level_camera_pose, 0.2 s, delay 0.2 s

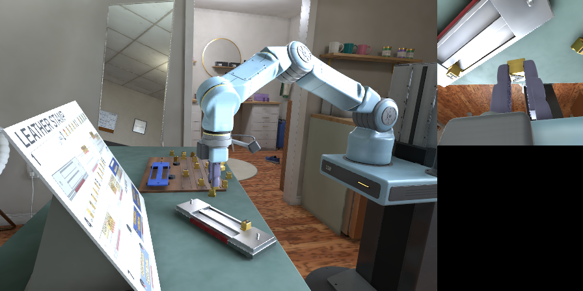R 0 223 625, 0 100 1, -36 -1 93, 15. Base. Camera 312, 1 21 98, 100 -4 0
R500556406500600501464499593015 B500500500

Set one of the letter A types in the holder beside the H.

R505556397501600501520499598000
